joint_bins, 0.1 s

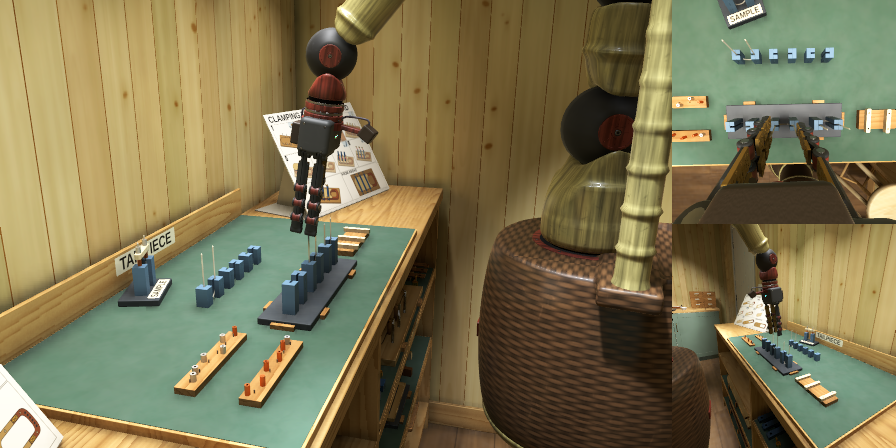R joints -20 -4 33 110 -3 32 12, 481 153 153, 15 2 -99, 18 -98 1, 41. Torso joints 267. Camera 15 1031 444, 41 -87 -29, -90 -43 0

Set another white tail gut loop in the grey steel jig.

128 129 129 128 128 127 128 60 128
